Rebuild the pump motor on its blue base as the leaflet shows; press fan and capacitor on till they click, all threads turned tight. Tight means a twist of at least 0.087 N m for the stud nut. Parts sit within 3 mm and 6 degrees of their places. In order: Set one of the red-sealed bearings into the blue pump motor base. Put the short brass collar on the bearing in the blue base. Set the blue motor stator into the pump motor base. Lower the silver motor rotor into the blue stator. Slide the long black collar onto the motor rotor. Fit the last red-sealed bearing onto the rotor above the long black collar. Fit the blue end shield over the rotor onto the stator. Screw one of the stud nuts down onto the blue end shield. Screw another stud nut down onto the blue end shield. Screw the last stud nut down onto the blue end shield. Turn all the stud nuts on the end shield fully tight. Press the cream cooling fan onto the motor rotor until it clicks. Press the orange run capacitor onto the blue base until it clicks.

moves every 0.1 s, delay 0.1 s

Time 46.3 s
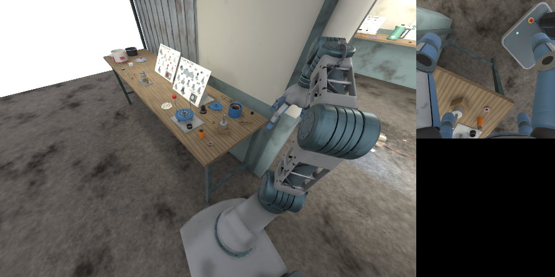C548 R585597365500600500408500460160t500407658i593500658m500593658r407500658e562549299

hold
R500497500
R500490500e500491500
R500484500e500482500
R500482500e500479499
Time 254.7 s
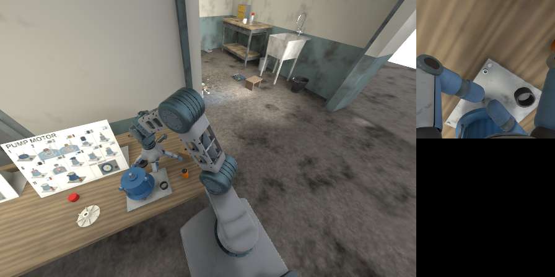C548 R431664351500600500521500402013t500484626i622500640m500516626r378500640e483556325

R500508500t500502499i500500499m500497499r500500501
R500519500500501500500t500504496i497500503m500492494r503500503
R500528500t500500501i501500499m500500501r500500499
R500530499501501500500r498500498
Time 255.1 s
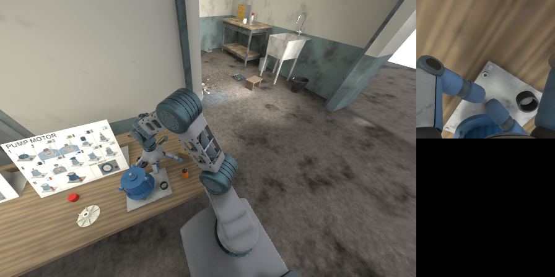C548 R431670351500600500520500402006t500487624i622500640m500512624r378500640e481557326

R501526499501501500500
R501521499t500499501
R500516500
R500514500
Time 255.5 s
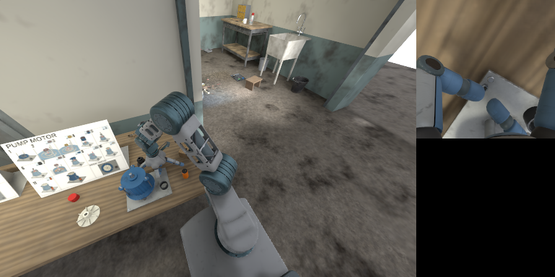C548 R432680351500600500519500402011t500485628i624500638m500515627r375500637e475561329

R500511500
R500508500
R500504500
hold
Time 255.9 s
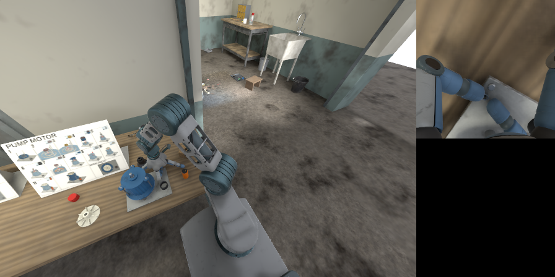C548 R431684351500600500519500402011t500485628i624500638m500515627r375500637e472563330

Rr501500501
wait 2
Rt500505500m500495500
hold
Rt500505500m500495500
Rt500500499m500500499
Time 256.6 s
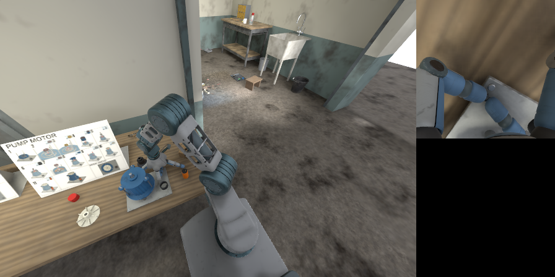C548 R431684351500600500519500402004t500489628i625500638m500512628r375500637e472563330

Rt500501498i498500502m500498498r503500502
Rt500502498i495500504m500497497r507500506
Ri493500506
hold
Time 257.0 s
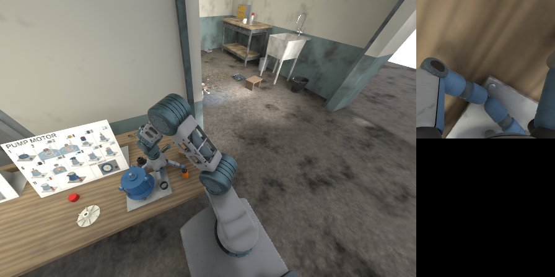C548 R431684351500600500519500402002t500490627i624500639m500511626r377500639e472563330

Ri493500506m500497498r507500505
Rt500502499r507500505
hold
Ri502500498r497500497
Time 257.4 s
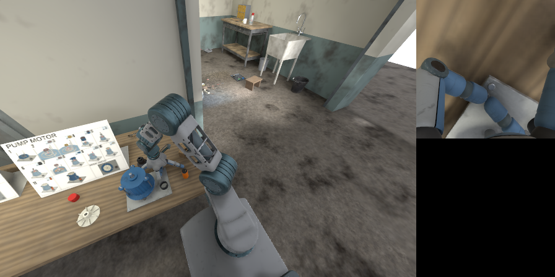C548 R431684351500600500519501402002t500490627i622500640m500511627r379500640e472563330

Ri504500496
hold
hold
Ri499500501
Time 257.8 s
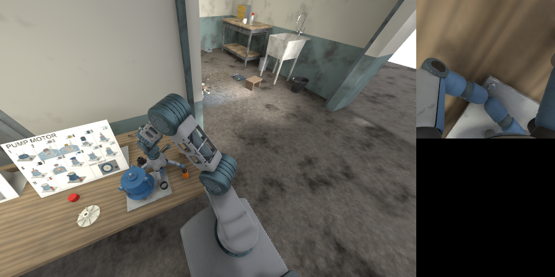C548 R431684351500600500519500402002t500490627i626500636m500511627r377500638e472563330

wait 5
R500500500
R500498500
R500494500
R500490500r499500500
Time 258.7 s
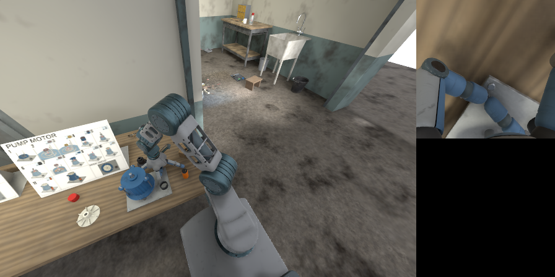C548 R431684351500600500519500402002t500490627i624500638m500511627r377500638e473563330

R500487501
R500485501r498500499
R500483500
R500481500
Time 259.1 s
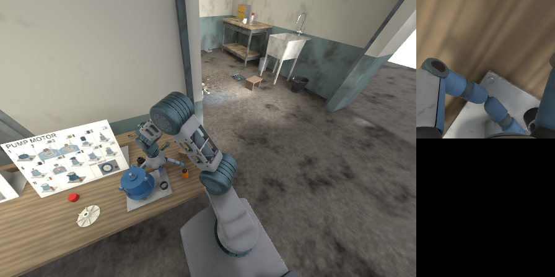C548 R431679351500600500519500402002t500490627i624500638m500511627r375500637e475561329

R500480500r499500499
R500480500
R500480500
R500482500
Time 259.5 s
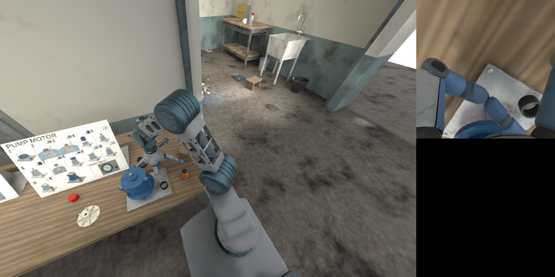C548 R431671351500600501519501402002t500490627i624500638m500511627r374500636e480558326

R500490500
R500497500
hold
hold
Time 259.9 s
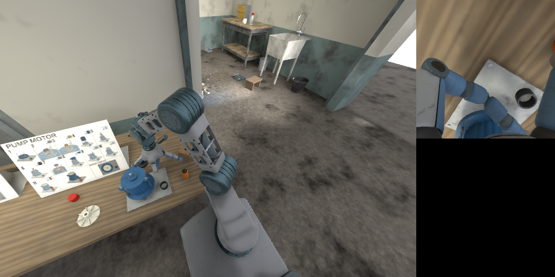C548 R431666351500600500519500402002t500490627i624500638m500511627r374500636e482556325

R500485499500497500500
R500469498500494500500
R500454496500491501500
R500446494500489501500
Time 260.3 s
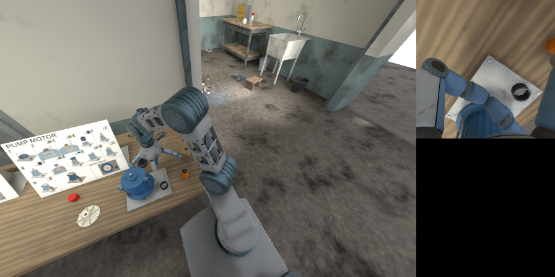C548 R431657350500600501525501403002t500490627i624500638m500511627r374500636e485554323

R499441491500488501500
R498440488500487500500
R497441485500487500500
R497444480499487500500
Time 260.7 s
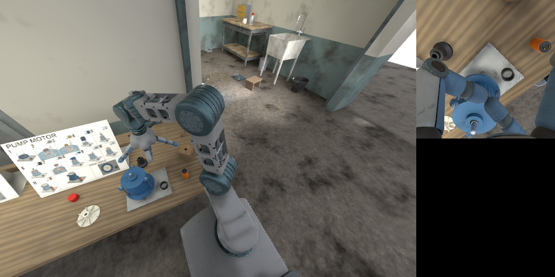C548 R431633346498600501542502409002t500490627i624500638m500511627r374500636e495550318

R497451470499488500500
R497463462500487501500
R497494458500487501500
R498526461500487500500
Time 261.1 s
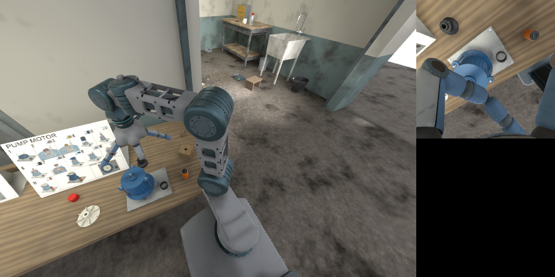C548 R430615333496600501558503418002t500490627i624500638m500511627r374500636e501549312

R499548471500488500500
R499554481500488501500
R500547490500490501500
R500535496500493501500
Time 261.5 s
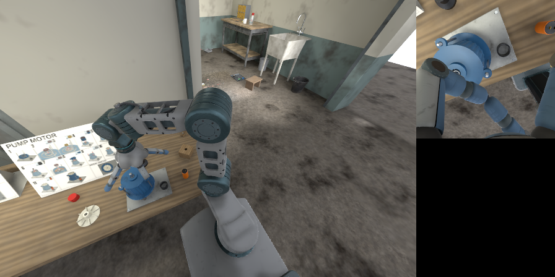C548 R429634322496600500571503430002t500490627i624500638m500511627r374500636e501549311

R500519499500496501500
hold
hold
R500500500
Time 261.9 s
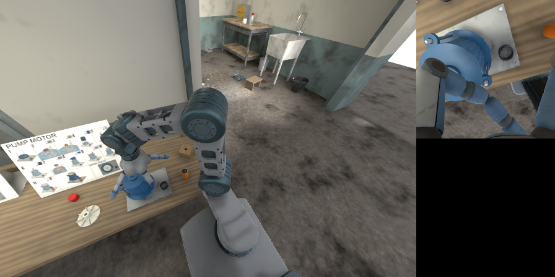C548 R429641322495600500575504434002t500490627i624500638m500511627r374500636e499549311

hold
R500503500
R500509500
R500513499
R500513499
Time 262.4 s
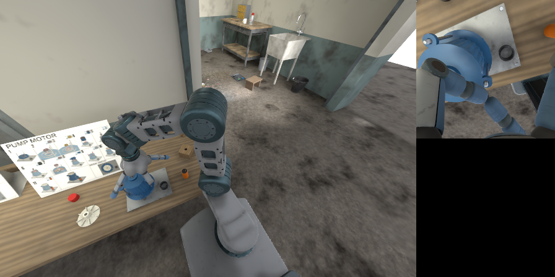C548 R429643322495600500575504434002t500490627i624500638m500511627r374500636e498549311

R500509500
hold
hold
hold
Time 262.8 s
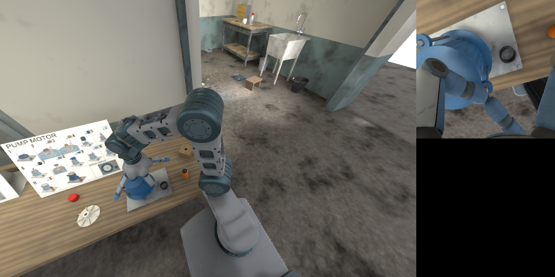C548 R429647321495600500575504434002t500490627i624500638m500511627r374500636e496549312

R501501500
R501502500
R500502500
R500503500
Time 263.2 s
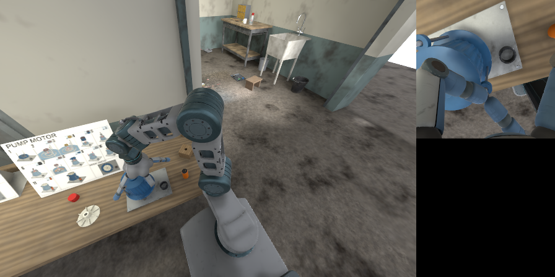C548 R429647321495600500575504434002t500490627i624500638m500511627r374500636e496549312

R500503500
R500504500
R500504500
R500504500
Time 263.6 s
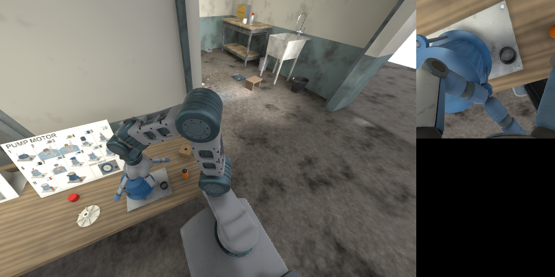C548 R429649321495600500575504434002t500490627i624500638m500511627r374500636e496549312

R500503500
hold
hold
R500501500499524502500
R500501500497548505500
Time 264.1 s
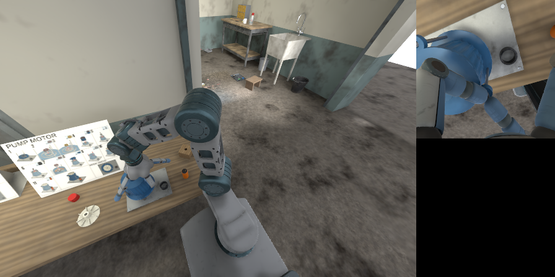C548 R429649321495600500575504434002t500490627i624500638m500511627r374500636e495550312

R500501500495559507500
R500501500494559507500
R499501500492559506500r499500499
R499501500491559506500
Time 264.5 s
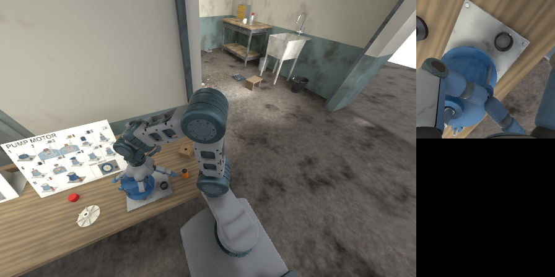C548 R429649321487599501508502400002t500490627i624500638m500511627r374500636e499549310

R499501501490558506500
R499501501489558506500r499500499
R500501501488558505500
R500501501487558503500r499500499
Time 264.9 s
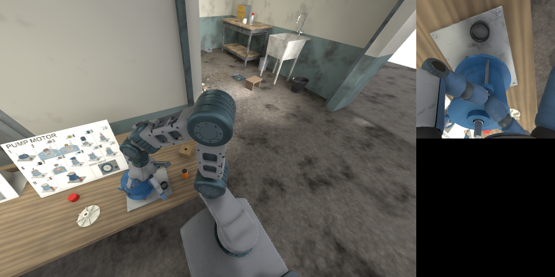C548 R429649321479598502431486429002t500490626i624500638m500511627r373500635e503548308

R499501501487557501500
R499501501487557501500
R499501501486558501500
R499500501486558501500
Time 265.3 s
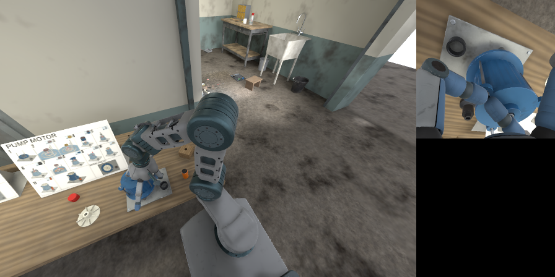C548 R429649321477597502403477507002t500490626i624500638m500511627r372500634e503549305

R499500501487558501500
R500501501487558501500
R500501501487558502500
R500501501487557501500
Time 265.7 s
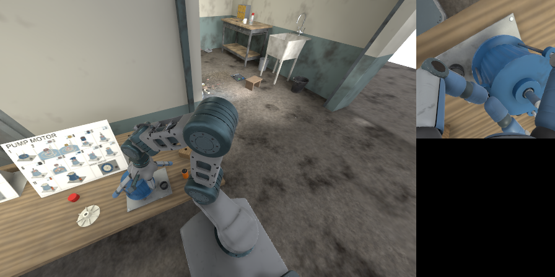C548 R429649321478597502443485581002t500490627i624500638m500511627r372500634e502549301

R500501501486557501500r499500499
R500501501486558501500
R500501501487558501500
R500501501487558501500r499500499
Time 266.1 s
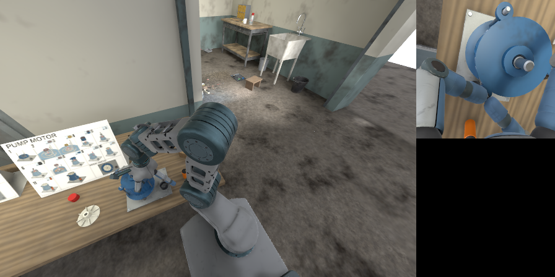C548 R428649321478597502522503597002t500490627i624500638m500511626r372500634e500549296

R500501501487558502500
R500501501487558502500m500498499r499500499
R500501501487557501500
R500501501487555501500
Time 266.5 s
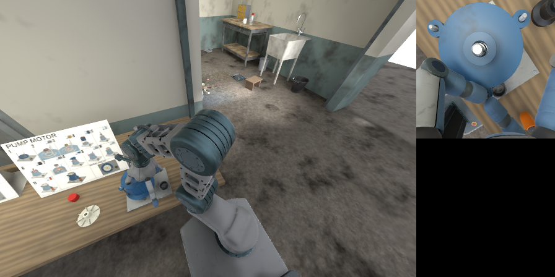C548 R428649321477597502587519546002t500490628i624500638m500511626r371500633e498549291

R500501501490542501500
R500501501494527500500
R500501501496519500500
R500501501496517500500
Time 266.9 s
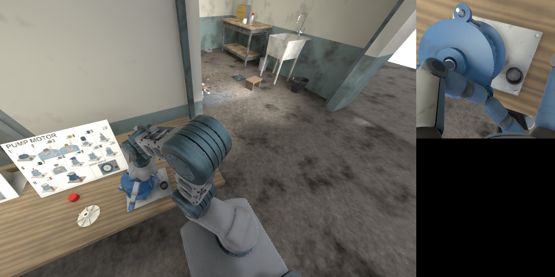C548 R428650321477597502596523484002t500490628i624500638m500511626r371500633e495549287

R500501501496517500500
R500501501496517500500e489500486
R500501501497514500500e485500481
hold
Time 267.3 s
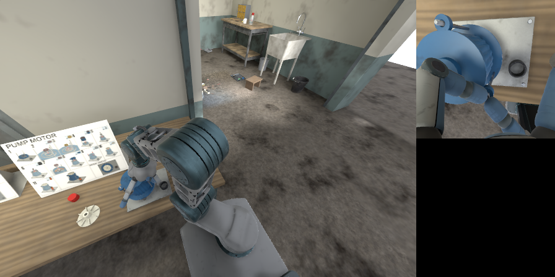C548 R428649321478597502589521459002t500490627i624500638m500511626r371500633e493549284

hold
hold
Rt500501499m500499499
Rt500501500m500500499
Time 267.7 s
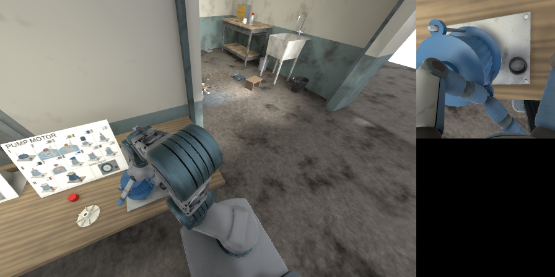C548 R428649321478597502586521453002t500490627i624500638m500511626r371500633e491549281

Rt500498500m500502500
Rt500496500m500504500
hold
Rt500496500r501500501
Rt500498500m500501501r503500503
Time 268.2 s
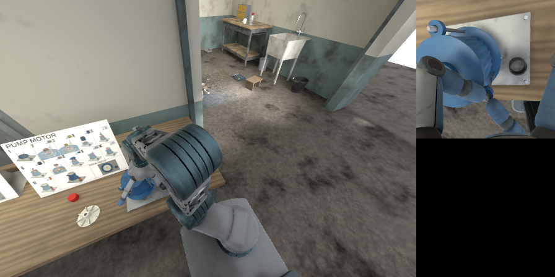C548 R429650322478598502586520454010t500486627i624500638m500515626r371500633e491549281

Rr504500504
R500499500503488500500e500499498
R500498500508466500500r502500502
R500497500511450499500
R501498500512445499500r501500501
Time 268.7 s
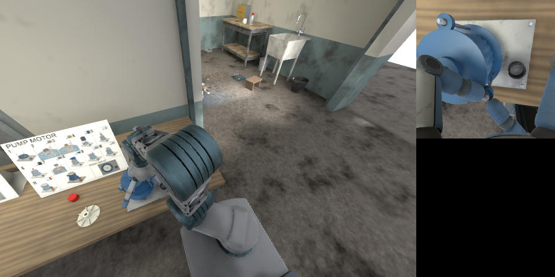C548 R428649322478597502594522475011t500485627i624500638m500515627r375500637e491549282

R501498500513444499500r501500501
R500499500513444499500
R500499500513444499500
R500500500513444499500
